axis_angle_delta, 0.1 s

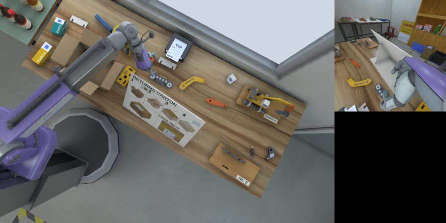R 650 -386 225, 26 -43 -86, -90 -42 -6, 29, tips 15 14 110, 15 82 113, 6 36 86, -9 31 78, -18 32 70. Base. Camera 356 -583 1416, 10 4 -99, 44 -90 1

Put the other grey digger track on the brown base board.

position: 0.6 -1.1 -4.6; rotation: 0.06 0.04 -1.00 7.0; gripper: 2.7; thumb: 0.0 0.2 0.0; index: 0.1 -0.4 -0.2; middle: 0.0 0.0 -0.1; ring: 0.0 0.0 0.0; little: 0.1 0.0 0.0
base: 0.0 0.0 0.0
